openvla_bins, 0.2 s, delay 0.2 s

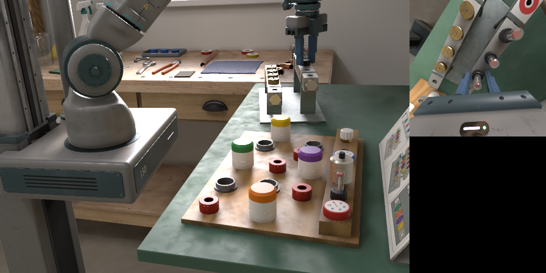R 281 -214 1217, 6 93 36, 85 -24 48, 33. Base. Camera 397, -6 -93 -36

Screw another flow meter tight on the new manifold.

128 128 128 128 127 128 57 128 128 128
